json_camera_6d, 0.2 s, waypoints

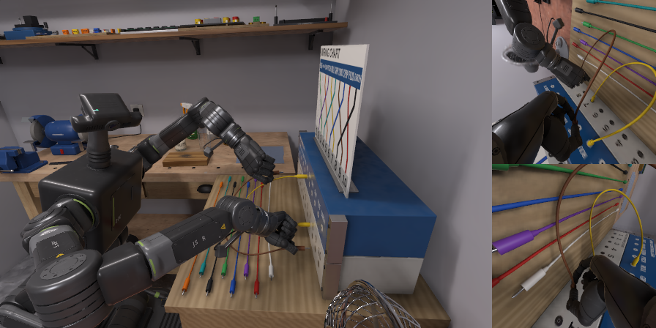R 134 219 665, 81 58 1, 7 -11 99, 1, tips 17 35 105, 21 57 108, 7 45 62, -10 43 55, -22 42 50. L 81 28 753, 81 37 45, -10 -66 74, 1, tips 18 -35 107, 19 -56 109, 6 -46 62, -10 -43 55, -22 -42 51. Base. Camera 513, -4 -91 -41
{"right": {"position": [0.134, 0.219, 0.665], "rotation": [-0.577, 0.807, 0.127, 0.067, -0.108, 0.992], "gripper": 0.001, "thumb": [0.017, 0.035, 0.105], "index": [0.021, 0.057, 0.108], "middle": [0.007, 0.045, 0.062], "ring": [-0.010, 0.043, 0.055], "little": [-0.022, 0.042, 0.050]}, "left": {"position": [0.081, 0.028, 0.753], "rotation": [-0.572, 0.651, 0.500, -0.104, -0.662, 0.742], "gripper": 0.001, "thumb": [0.018, -0.035, 0.107], "index": [0.019, -0.056, 0.109], "middle": [0.006, -0.046, 0.062], "ring": [-0.010, -0.043, 0.055], "little": [-0.022, -0.042, 0.051]}, "base": [0.000, 0.000, 0.000]}

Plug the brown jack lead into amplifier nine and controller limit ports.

{"right": {"position": [0.135, 0.219, 0.665], "rotation": [-0.576, 0.807, 0.127, 0.067, -0.108, 0.992], "gripper": 0.001, "thumb": [0.019, 0.042, 0.102], "index": [0.020, 0.050, 0.104], "middle": [0.007, 0.045, 0.062], "ring": [-0.010, 0.043, 0.055], "little": [-0.022, 0.042, 0.051]}, "left": {"position": [0.081, 0.029, 0.753], "rotation": [-0.572, 0.651, 0.499, -0.105, -0.662, 0.742], "gripper": 0.000, "thumb": [0.019, -0.044, 0.102], "index": [0.020, -0.048, 0.104], "middle": [0.006, -0.046, 0.062], "ring": [-0.010, -0.043, 0.056], "little": [-0.022, -0.042, 0.051]}, "base": [0.000, 0.000, 0.000]}
